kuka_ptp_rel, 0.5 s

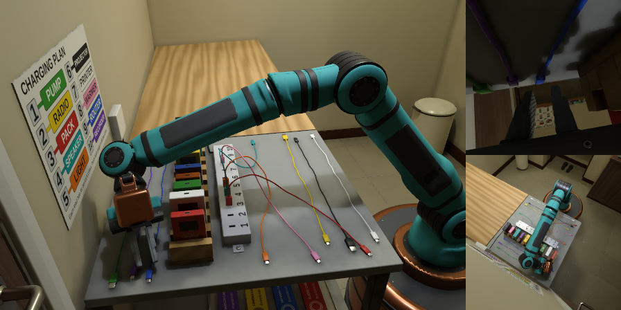R joints -4 35 74 53 88 -112, 923 240 832, -22 79 -58, -96 -27 0, 21. Base. Camera 774 773 1399, -6 -85 -53, -99 10 -4

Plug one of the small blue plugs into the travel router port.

PTP_REL {A1 -0.23, A2 0.19, A3 0.75, A4 0.12, A5 -0.74, A6 -0.63}
